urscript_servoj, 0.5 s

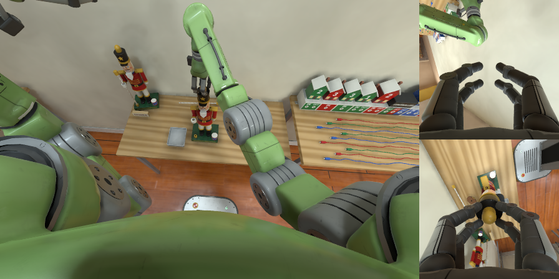R joints -29 34 57 22 60 -148 -76, 571 72 424, 1 -1 -100, -97 26 -1, 23, tips 18 -20 146, 18 20 146, -18 19 147, -18 -19 147. L joints 49 8 96 68 138 -136 -58, 434 238 821, 73 -61 -30, 67 72 19, 22, tips 18 19 146, 18 -19 147, -18 -18 146, -18 19 147. Torso joints 824. Base. Camera 95 7 928, 43 3 -90, 8 -100 0
servoj([-0.5061, 0.5910, 1.0014, 0.3832, 1.0420, -2.5869, -1.3231]) # right
rq_move(208) # right
set_thumb([0.018, -0.020, 0.146]) # right
set_index([0.018, 0.020, 0.146]) # right
set_middle([-0.018, 0.019, 0.147]) # right
set_ring([-0.018, -0.019, 0.147]) # right
servoj([0.8571, 0.1450, 1.6747, 1.1950, 2.4061, -2.3823, -1.0132]) # left
rq_move(211) # left
set_thumb([0.018, 0.019, 0.146]) # left
set_index([0.018, -0.019, 0.147]) # left
set_middle([-0.018, -0.018, 0.146]) # left
set_ring([-0.018, 0.019, 0.147]) # left
set_torso([0.824])
set_base([0.000, 0.000, 0.0000])

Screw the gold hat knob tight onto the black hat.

servoj([-0.5011, 0.5842, 0.9493, 0.4716, 1.1011, -2.6426, -2.4093]) # right
rq_move(228) # right
set_thumb([0.018, -0.014, 0.146]) # right
set_index([0.018, 0.016, 0.146]) # right
set_middle([-0.018, 0.013, 0.147]) # right
set_ring([-0.018, -0.012, 0.147]) # right
servoj([0.8572, 0.1369, 1.6733, 1.2020, 2.4051, -2.3819, -1.0160]) # left
rq_move(210) # left
set_thumb([0.018, 0.020, 0.147]) # left
set_index([0.018, -0.020, 0.146]) # left
set_middle([-0.018, -0.019, 0.146]) # left
set_ring([-0.018, 0.019, 0.146]) # left
set_torso([0.826])
set_base([0.000, 0.000, 0.0003])
